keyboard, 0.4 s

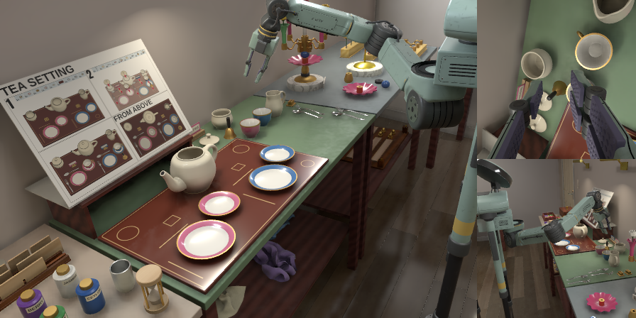R 11 436 1384, -37 91 17, 87 40 -27, 33. Base. Camera 643, -4 49 87, 100 9 0

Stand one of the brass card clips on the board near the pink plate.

> d43 f9 w87 k1 e3 l8
